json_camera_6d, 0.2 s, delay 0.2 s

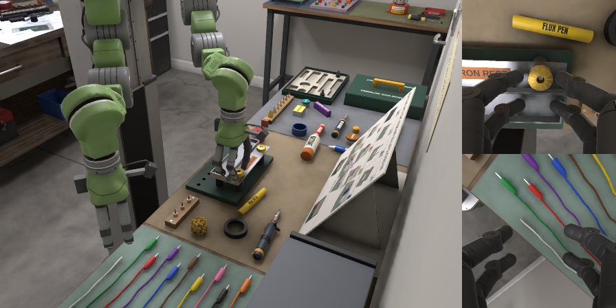R -224 143 786, 0 83 56, 33 53 -78, 56, tips 18 -36 147, 18 36 147, -18 36 147, -18 -36 146. L 5 38 1043, 0 83 56, -47 49 -73, 34, tips 18 25 147, 18 -25 147, -18 -24 146, -18 21 146. Base. Camera 1551, 1 -83 -56
{"right": {"position": [-0.224, 0.143, 0.786], "rotation": [0.944, -0.181, 0.274, 0.329, 0.528, -0.783], "gripper": 0.056, "thumb": [0.018, -0.036, 0.147], "index": [0.018, 0.036, 0.147], "middle": [-0.018, 0.036, 0.147], "ring": [-0.018, -0.036, 0.146]}, "left": {"position": [0.005, 0.038, 1.043], "rotation": [0.884, 0.259, -0.390, -0.468, 0.493, -0.733], "gripper": 0.034, "thumb": [0.018, 0.025, 0.147], "index": [0.018, -0.025, 0.147], "middle": [-0.018, -0.024, 0.146], "ring": [-0.018, 0.021, 0.146]}, "base": [0.000, 0.000, 0.000]}

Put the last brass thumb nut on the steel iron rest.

{"right": {"position": [-0.224, 0.144, 0.785], "rotation": [0.944, -0.181, 0.274, 0.329, 0.528, -0.783], "gripper": 0.055, "thumb": [0.018, -0.035, 0.147], "index": [0.018, 0.035, 0.147], "middle": [-0.018, 0.036, 0.146], "ring": [-0.018, -0.036, 0.147]}, "left": {"position": [0.005, 0.026, 1.033], "rotation": [0.883, 0.287, -0.371, -0.468, 0.489, -0.736], "gripper": 0.034, "thumb": [0.018, 0.025, 0.147], "index": [0.018, -0.025, 0.147], "middle": [-0.018, -0.024, 0.146], "ring": [-0.018, 0.029, 0.147]}, "base": [0.000, 0.000, 0.000]}
